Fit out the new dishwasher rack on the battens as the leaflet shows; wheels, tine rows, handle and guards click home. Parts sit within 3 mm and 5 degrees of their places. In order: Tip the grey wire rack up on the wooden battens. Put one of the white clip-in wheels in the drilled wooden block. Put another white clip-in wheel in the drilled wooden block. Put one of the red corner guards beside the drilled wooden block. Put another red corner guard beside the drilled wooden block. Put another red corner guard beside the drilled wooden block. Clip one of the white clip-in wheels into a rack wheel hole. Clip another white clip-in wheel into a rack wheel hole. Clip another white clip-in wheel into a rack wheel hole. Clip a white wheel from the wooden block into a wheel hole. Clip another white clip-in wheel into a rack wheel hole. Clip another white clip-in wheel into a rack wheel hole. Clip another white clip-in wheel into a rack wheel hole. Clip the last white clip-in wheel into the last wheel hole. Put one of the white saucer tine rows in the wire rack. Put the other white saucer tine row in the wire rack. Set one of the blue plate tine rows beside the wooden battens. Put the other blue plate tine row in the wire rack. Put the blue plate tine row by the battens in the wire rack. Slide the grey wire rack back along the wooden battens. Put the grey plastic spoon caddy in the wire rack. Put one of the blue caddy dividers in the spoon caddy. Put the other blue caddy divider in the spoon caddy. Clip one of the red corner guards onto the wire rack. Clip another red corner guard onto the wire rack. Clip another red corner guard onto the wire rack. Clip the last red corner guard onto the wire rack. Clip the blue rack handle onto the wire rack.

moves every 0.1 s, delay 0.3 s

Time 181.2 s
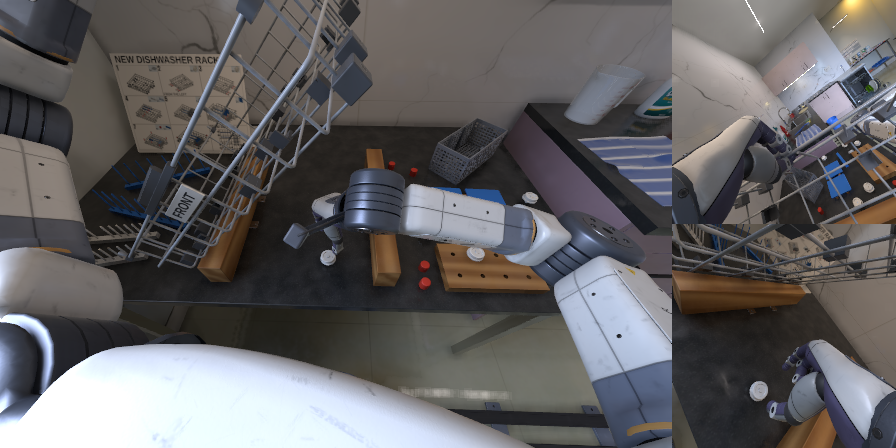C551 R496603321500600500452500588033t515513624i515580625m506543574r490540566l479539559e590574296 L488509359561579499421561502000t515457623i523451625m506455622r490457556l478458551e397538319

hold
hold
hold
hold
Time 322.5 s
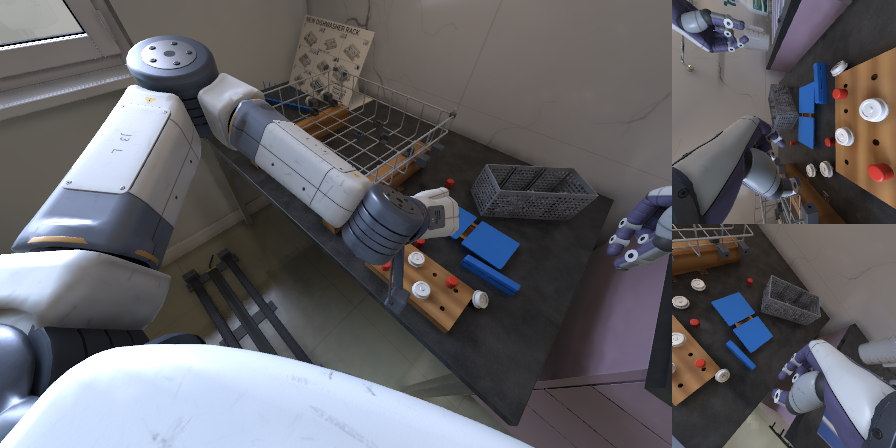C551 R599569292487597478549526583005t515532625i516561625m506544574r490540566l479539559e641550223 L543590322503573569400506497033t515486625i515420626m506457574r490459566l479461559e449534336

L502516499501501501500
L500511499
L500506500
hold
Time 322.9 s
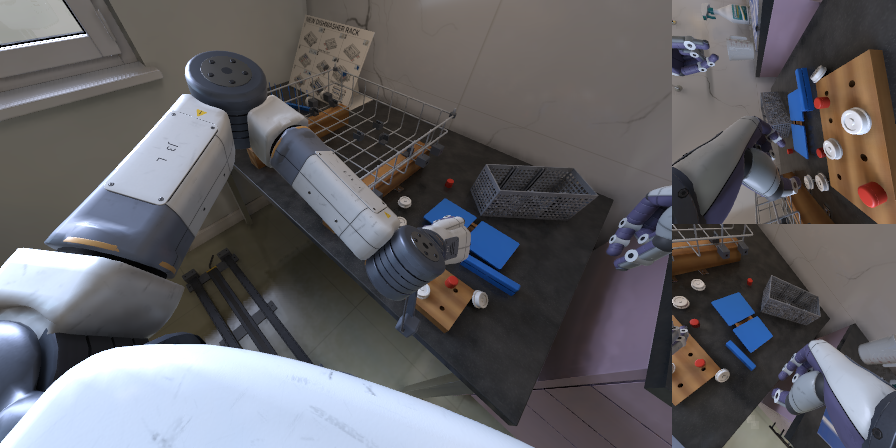C551 R599570292487597478549526583005t515532625i516561625m506544574r490540566l479539559e641550223 L548599319501567574400500502033t515486625i515420626m506457574r490459566l479461559e463538335

hold
L500499500
hold
hold
L500505500
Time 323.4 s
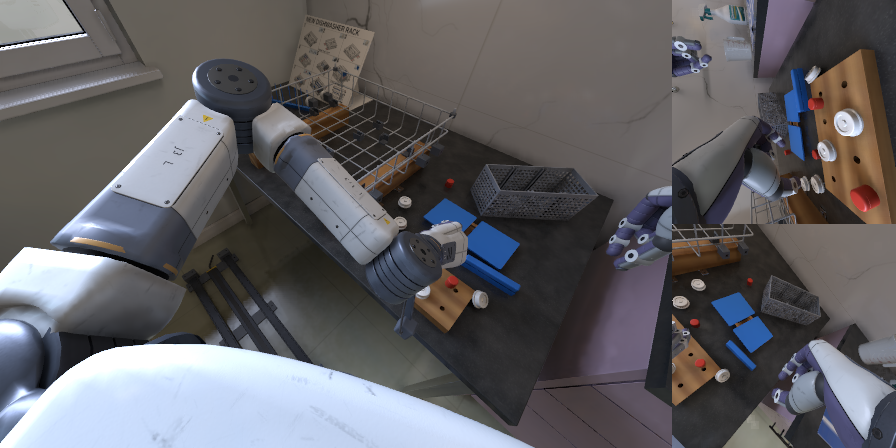C551 R599570292487597478549526583005t515532625i516561625m506544574r490540566l479539559e641550223 L548602319502567574400500502033t515486625i515420626m506457574r490459566l479461559e464540335

L500511500
L500517500e504510500
L500521500e505511500
L500523500
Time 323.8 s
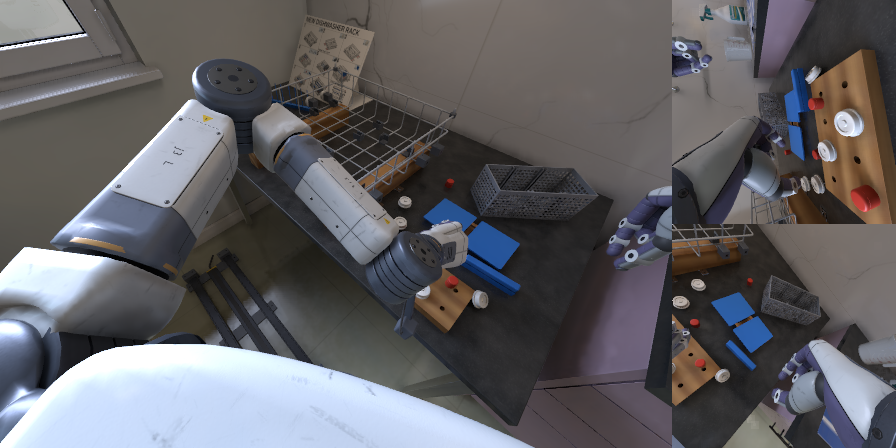C551 R599570292487597478549526583005t515532625i516561625m506544574r490540566l479539559e641550223 L548602319502567574400500502033t515486625i515420626m506457574r490459566l479461559e464541335

L501522500
L500520500
L500517500
L500512500
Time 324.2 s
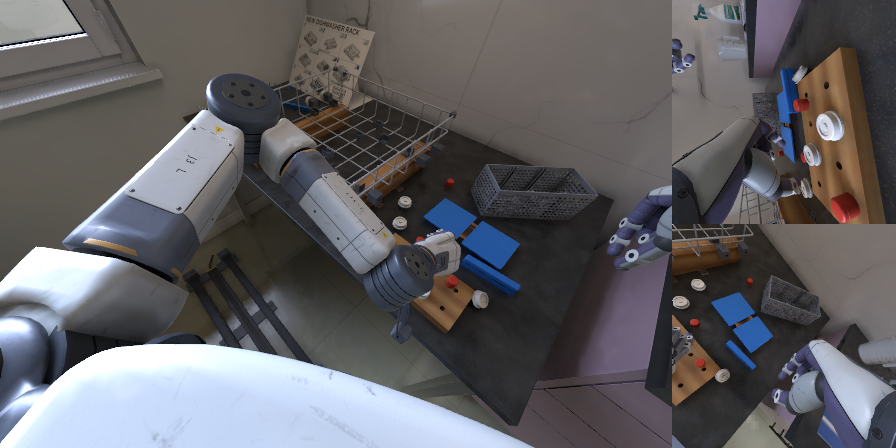C551 R599569292487597478549526583005t515532625i516561625m506544574r490540566l479539559e641550223 L548610319501567574400500502033t515486625i515420626m506457574r490459566l479461559e466546335

L500509500
hold
hold
hold
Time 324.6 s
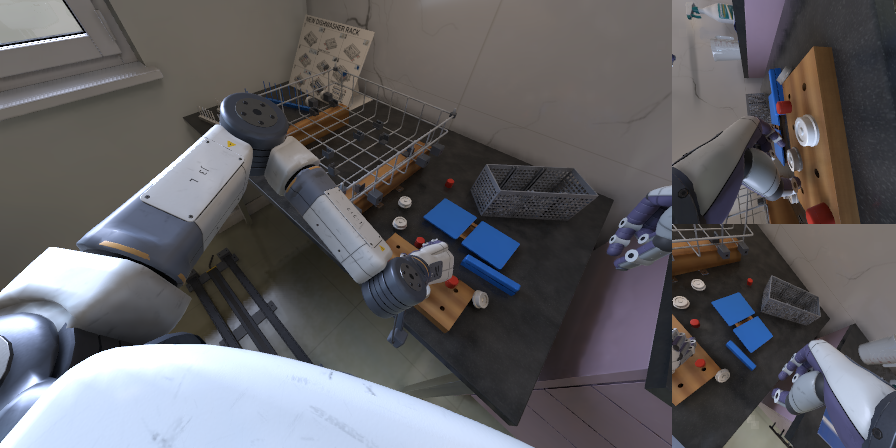C551 R599569292487597478549526583005t515532625i516561625m506544574r490540566l479539559e641550223 L548617318502567574400500502033t515486625i515420626m506457574r490459566l479461559e467552335

Lt500494500i500505500
L500500500
Lt500494500i500505500
Lt500495500i500506500
Lt500495500i500506500
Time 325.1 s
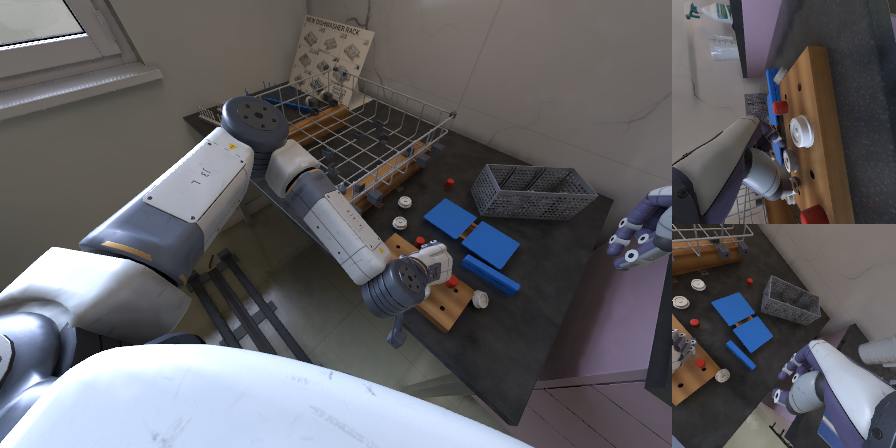C551 R599569292487597478549526583005t515532625i516561625m506544574r490540566l479539559e641550223 L548619319502567574400500502031t515485625i515421626m506457574r490459566l479461559e467552335

Lt500495500i500506500
Lt500495500i500506500
Lt500499500i500502500
Lt500494498i501507498m500500499
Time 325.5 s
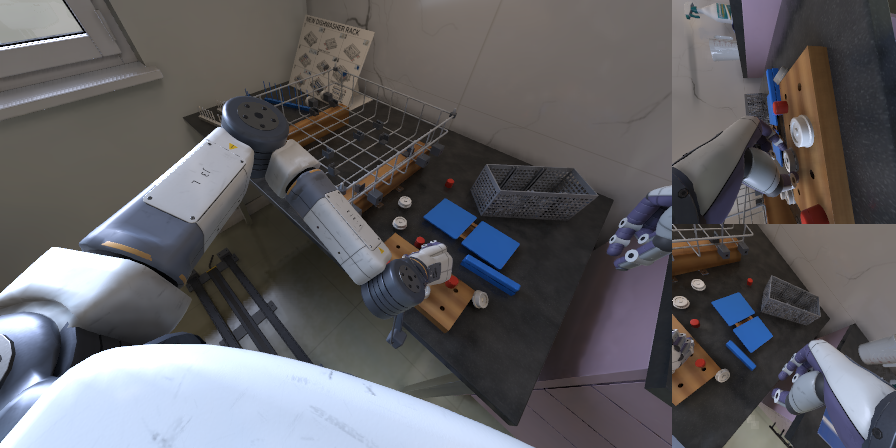C551 R599569292487597478549526583005t515532625i516561625m506544574r490540566l479539559e641550223 L548619319502567574400500502022t515479625i515427626m506457574r490459566l479461559e467553335

Lt501488497i502512497m500500497r500500497l501500498
Lt501484496i502515496
Lm500500497r500500497l501500497
Lm500500497r500500497l501500497
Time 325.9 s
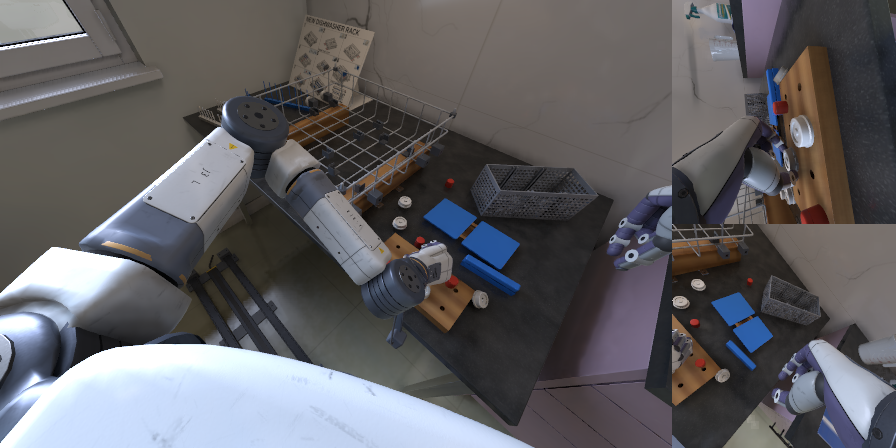C551 R599569292487597478549526583005t515532625i516561625m506544574r490540566l479539559e641550223 L548619319502567574400500502017t515476625i515431625m506457573r490459565l479461559e467553335

Lm500500497
Lt502485496m500500497r500500497l500500498
Lm500500497r500499497l500500498
hold
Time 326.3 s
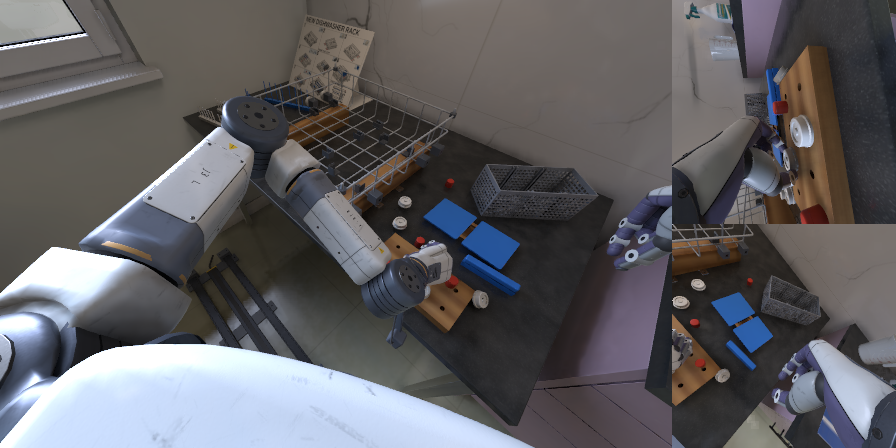C551 R599569292487597478549526583005t515532625i516561625m506544574r490540566l479539559e641550223 L548619319502567574400500502016t515475624i515432625m507457570r490460562l479461556e467553335

L500498500m500500497r500499497l500499498
L500495500e501494500
L500488500e501489499
L500480500m500499498r499499499l500499499e498484500
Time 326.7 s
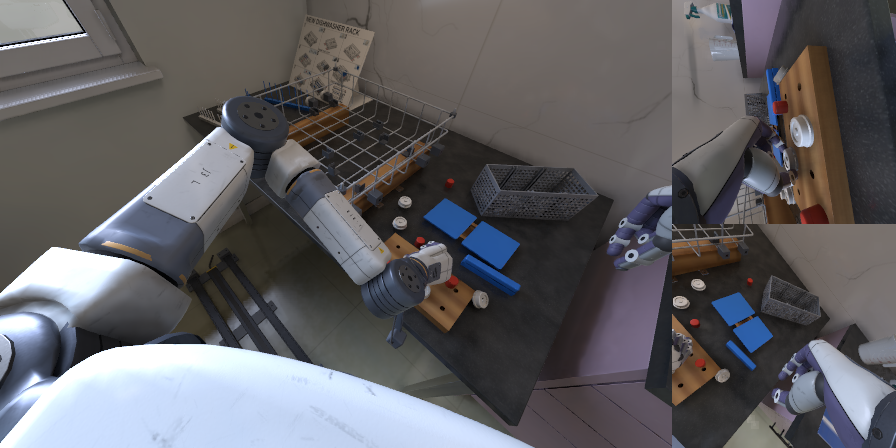C551 R599569292487597478549526583005t515532625i516561625m506544574r490540566l479539559e641550223 L548619319502567574400500502016t515475624i515432625m507457566r490459558l479461553e467553335

L497470500498498500500e494480500
L493461502496496499500e486475501
L487456504493493498500e477473502
L481453505490491498500e470473501
